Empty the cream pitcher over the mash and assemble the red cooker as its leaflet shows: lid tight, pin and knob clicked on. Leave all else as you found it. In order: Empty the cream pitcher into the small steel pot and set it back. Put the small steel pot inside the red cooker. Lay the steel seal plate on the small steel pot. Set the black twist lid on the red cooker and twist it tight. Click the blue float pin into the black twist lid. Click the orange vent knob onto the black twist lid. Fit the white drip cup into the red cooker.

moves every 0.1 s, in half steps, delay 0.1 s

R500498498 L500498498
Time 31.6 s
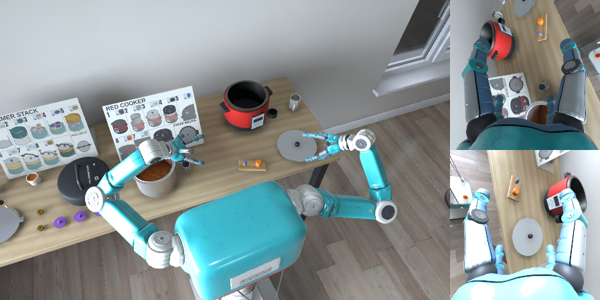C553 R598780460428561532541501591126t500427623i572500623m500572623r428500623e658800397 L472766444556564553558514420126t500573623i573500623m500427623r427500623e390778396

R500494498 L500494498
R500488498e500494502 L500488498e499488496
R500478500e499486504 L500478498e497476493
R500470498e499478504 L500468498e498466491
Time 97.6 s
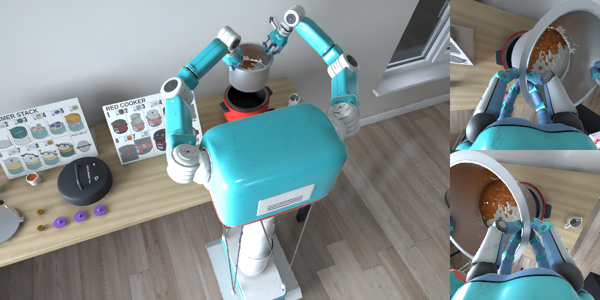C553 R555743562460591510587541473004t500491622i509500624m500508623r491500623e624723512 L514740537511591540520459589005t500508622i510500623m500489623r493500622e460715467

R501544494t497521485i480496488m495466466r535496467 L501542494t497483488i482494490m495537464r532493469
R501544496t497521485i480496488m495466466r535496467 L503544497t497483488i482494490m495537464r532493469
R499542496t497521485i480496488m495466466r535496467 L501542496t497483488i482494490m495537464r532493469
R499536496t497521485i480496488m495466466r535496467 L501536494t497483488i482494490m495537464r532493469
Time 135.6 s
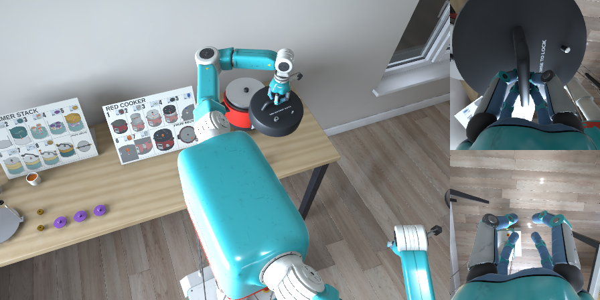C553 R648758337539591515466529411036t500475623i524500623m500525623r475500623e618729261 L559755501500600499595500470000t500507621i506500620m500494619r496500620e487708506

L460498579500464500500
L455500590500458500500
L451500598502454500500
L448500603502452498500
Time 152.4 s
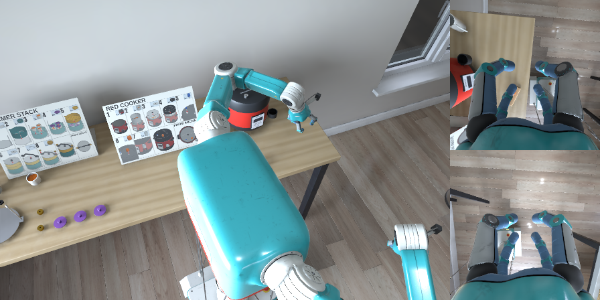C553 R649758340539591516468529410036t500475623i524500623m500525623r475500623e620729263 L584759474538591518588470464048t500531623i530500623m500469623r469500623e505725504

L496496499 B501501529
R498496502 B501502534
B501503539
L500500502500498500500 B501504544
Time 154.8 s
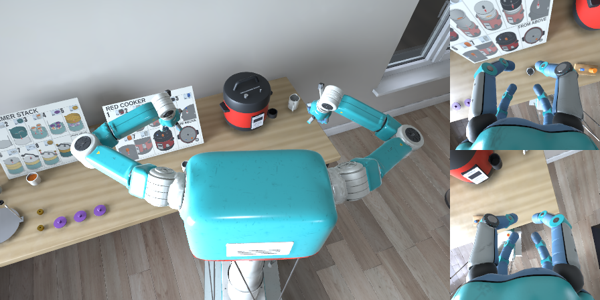C553 R593758486498591542574529440036t500475623i524500623m500525623r475500623e656729434 L445759470495591542563470572048t500531623i530500623m500469623r469500623e390725405

B502549557
B502552553
B502555548
B501557546
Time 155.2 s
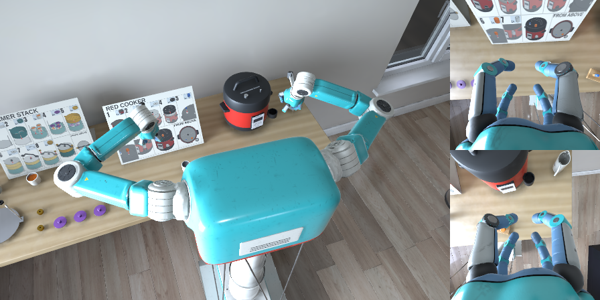C553 R567758502489591540586529457036t500475623i524500623m500525623r475500623e640729465 L426759453486591540545470584048t500531623i530500623m500469623r469500623e387725378

B501559542
B500561537
B500563532
B500565529
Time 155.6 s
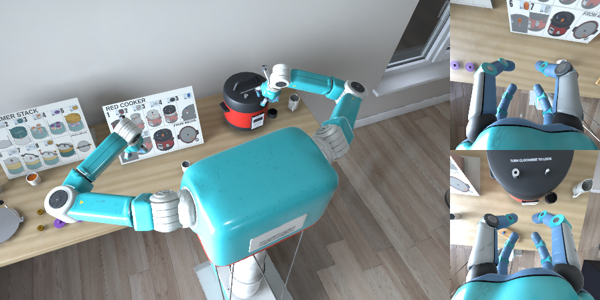C553 R546758510483591538591529472036t500475623i524500623m500525623r475500623e624729484 L414759439480591537531470590048t500531623i530500623m500469623r469500623e388725358

B501566531
B502567536
B504567547
B507568538
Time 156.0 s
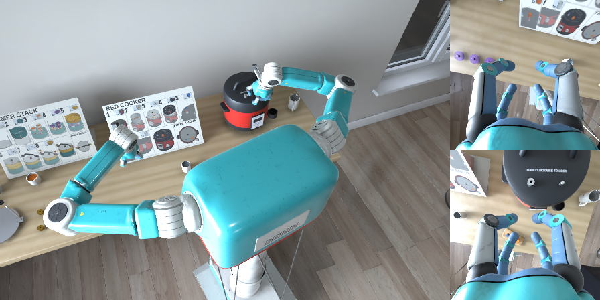C553 R532758511478591536594530483036t500475623i524500623m500525623r475500623e611729495 L409759425475591535521470593048t500531623i530500623m500469623r469500623e391725343

B509569508
R503500503 B508569493
L508494500 B507570487
R506494493
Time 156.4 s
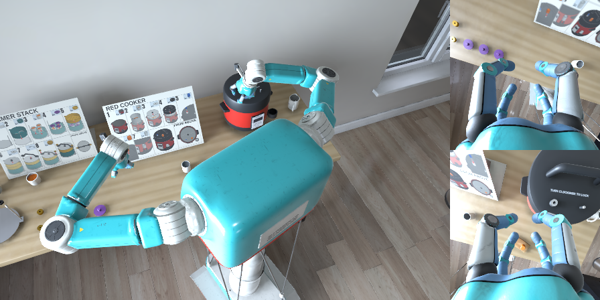C553 R523758513477591534595529487036t500475623i524500623m500525623r475500623e604729501 L405759422474591533516470594048t500531623i530500623m500469623r469500623e392725337

L498498498500502500500
hold
hold
R499496496 L499498494500498500500
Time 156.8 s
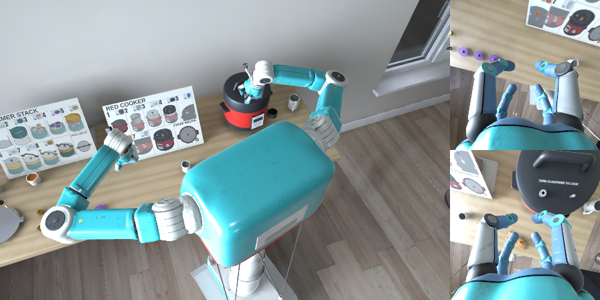C553 R530758513478591536594529483036t500475623i524500623m500525623r475500623e610729496 L408759427476591535521470593048t500531623i530500623m500469623r469500623e391725343

L497498493
hold
hold
hold
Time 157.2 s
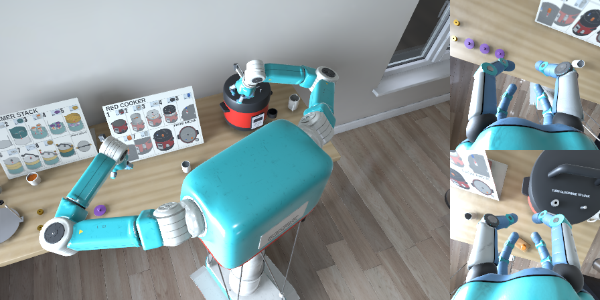C553 R525758513478591535595529485036t500475623i524500623m500525623r475500623e606729499 L405759424475591534518470594048t500531623i530500623m500469623r469500623e391725340

hold
R500504490500502502500t500501500i499500500m500498500r501500500 B501499513
R489516485498502502500t500505498i493500498m500492497r508500497 L494498490500498500500
R489534477495506503500t500503500i497500500m500497500r503500500 L494500492
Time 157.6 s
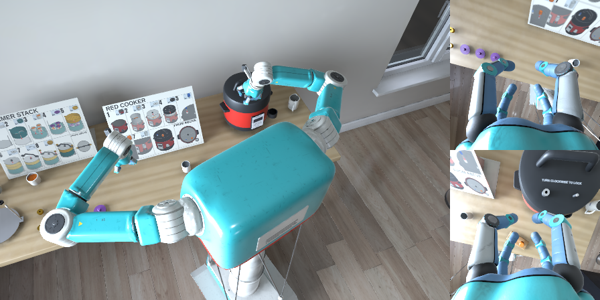C553 R526760510477591534594530484032t500477623i523500623m500522623r477500623e607730497 L405759423475591534518470594048t500531623i530500623m500469623r469500623e391724340

R510548465492514506500t500505499i494500498m500493498r507500498 L508496502
R519570451490518510500t500500501i501500501m500502501r499500501 L508496510500502500500
R514584440489522512500 L504498509
R507590432490524510500 L501498504500502500500
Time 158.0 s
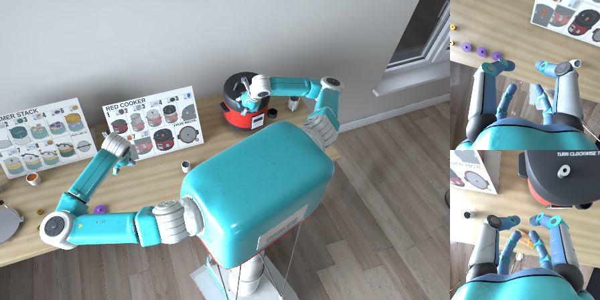C553 R528775501476592532589534469027t500479623i520500623m500520623r480500623e610740494 L406759425475591534519470594048t500531623i530500623m500469623r469500623e391725342

R506594430488526508500
R506594430483526502500 L503496497
R503594431477524493500
R500590438469524483500 L499498496
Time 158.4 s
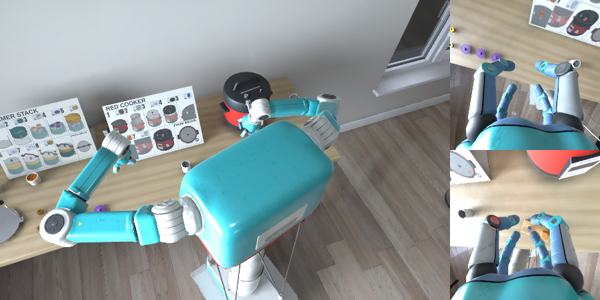C553 R530796486481595525581529449029t500479623i521500623m500522623r479500623e609755487 L406759426476591534520470593048t500531623i530500623m500469623r469500623e390725343

R498582444466522478500
R500566453469518481500 L500498498
R502550464477514485500
R501534476484508490500 L503496497500498500500
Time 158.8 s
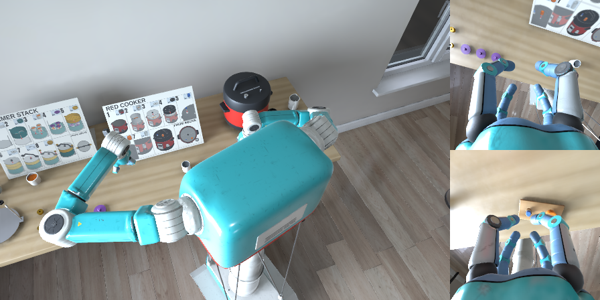C553 R530812475497600505574505434029t500479623i521500623m500522623r479500623e602765482 L406759426476591534520470593048t500531623i530500623m500469623r469500623e390725343

R500520484491504494500 L501498496
R500508492497502497500 L500498498
hold
hold
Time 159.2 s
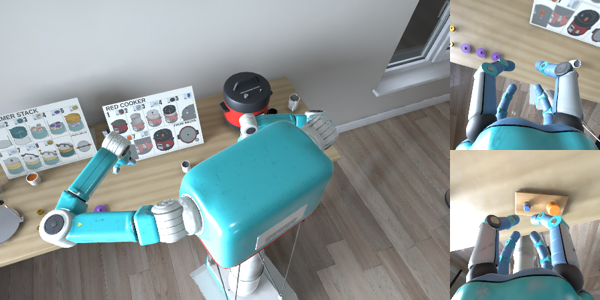C553 R530815473500600501573500432029t500479623i521500623m500522623r479500623e601767481 L406759426476591534519470593048t500531623i530500623m500469623r469500623e390725343

R501504504
R502512509
R504524511498500500500
R506532510
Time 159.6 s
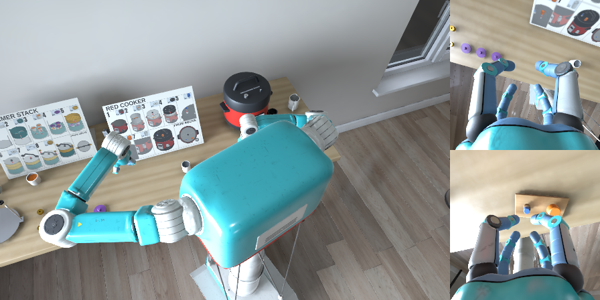C553 R530818475500600500573500432029t500479623i521500623m500522623r479500623e601767481 L406759426476591534519470593048t500531623i530500623m500469623r469500623e390725343

R505536507
R501534504
R500532500
R498530498
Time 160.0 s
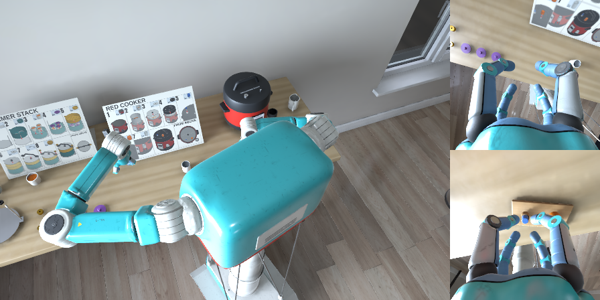C553 R531826476500600500573499432029t500479623i521500623m500522623r479500623e602769479 L406759426476591534519470593048t500531623i530500623m500469623r469500623e390725343

R500526498
R500518500
R500508500
hold
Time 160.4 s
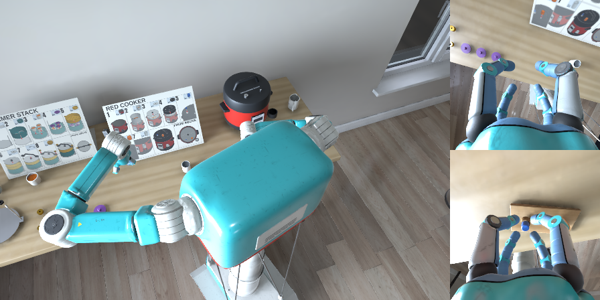C553 R531831476500600500573499432029t500479623i521500623m500522623r479500623e602770477 L406759426476591534519470593048t500531623i530500623m500469623r469500623e390725343

hold
hold
R502500500
Rt500504500i496500500m500496500r504500500
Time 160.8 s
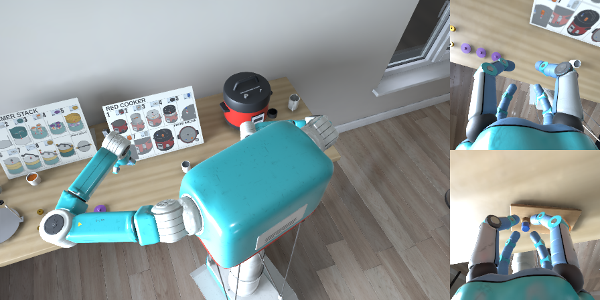C553 R531831476500600500573500432029t500479623i521500623m500522623r479500623e602770477 L406759426476591534519470593048t500531623i530500623m500469623r469500623e390725343

R502500500t500505500i495500500m500495500
Rt500505500i495500500m500495500r505500500
Rt500505500i495500500m500495500r505500500
Rt500505500i495500500m500495500r505500500
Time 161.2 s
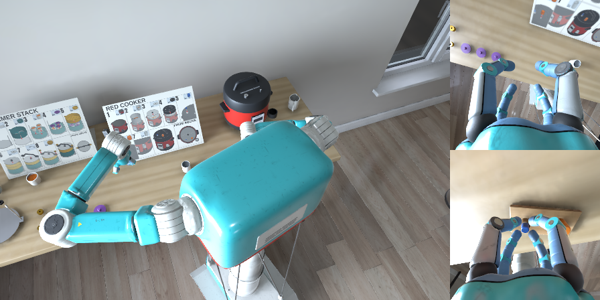C553 R531831476500600500573500432018t500485623i516500623m500517623r484500623e602770477 L406759426476591534519470593048t500531623i530500623m500469623r469500623e390725343

Rt500505500i495500500m500495500r505500500
Rt500505500i495500500m500495500r505500500
Rt500505500i495500500m500500499r500500499
Rt500502500i494500500m500500499
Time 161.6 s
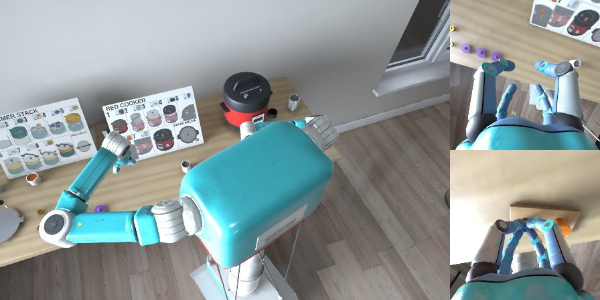C553 R531831476500600500573500432011t500490624i511500624m500514624r486500624e602770477 L406759426476591534519470593048t500531623i530500623m500469623r469500623e390725343

Ri498500499m500497499r502500499
Rt500510494i486500492m500482492r517500492
Rt500518488i477500483m500473483r527500483
Rt500519488i476500482m500473482r528500482
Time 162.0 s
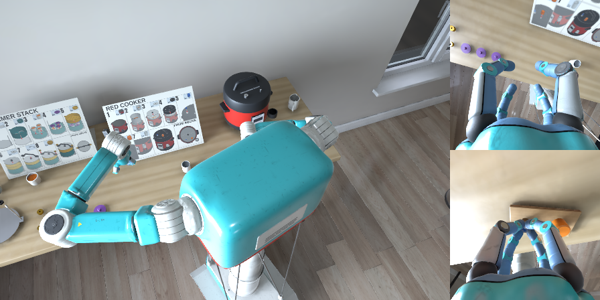C553 R531831476500600500573500432008t500491623i509500623m500513624r487500623e602770477 L406759426476591534519470593048t500531623i530500623m500469623r469500623e390725343

R500490498t500517489r527500483
R500480498i478500484
R500466498i477500484m500473482r527500482
R502454500
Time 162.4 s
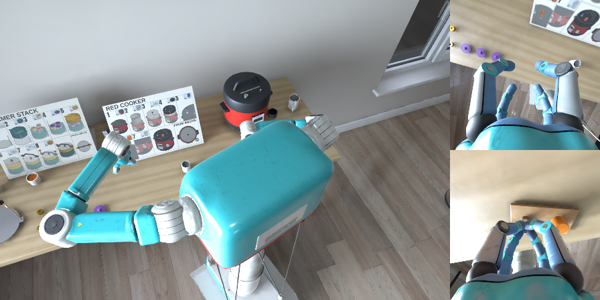C553 R531827476500600500573500432007t500492623i508500622m500513623r487500623e602769478 L406759426476591534519470593048t500531623i530500623m500469623r469500623e390725343

R502436511500498500500
R502420525500494500500
R503410550500490500500
R505406569500486500500
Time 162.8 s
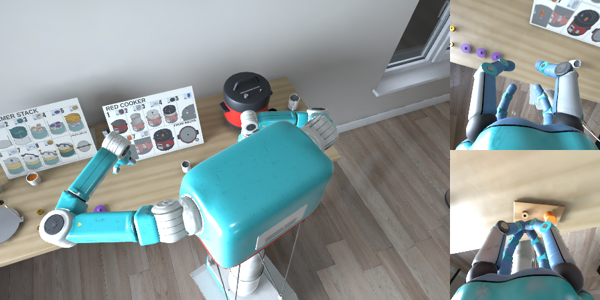C553 R531811482500600500576500435007t500492623i508500622m500513623r487500623e602762484 L406759426476591534519470593048t500531623i530500623m500469623r469500623e390725343

R505404577500484500500m499473481r527501482
R505404579500484498500
R503404579500484498500t500517489i477501483m499472481r528501481e495426540
R503404579502482498500i477501483m499472481r528501481e498422536
